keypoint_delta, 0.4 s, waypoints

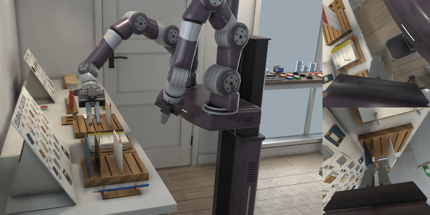R -229 411 1183, 21 70 -69, 96 -1 28, 17. L 24 420 1252, -19 85 49, 89 36 -28, 0. Base. Camera 1426, 1 28 96, 100 -3 0

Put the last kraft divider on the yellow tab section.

R509537461498501501498502502 L501500500503501500495498502
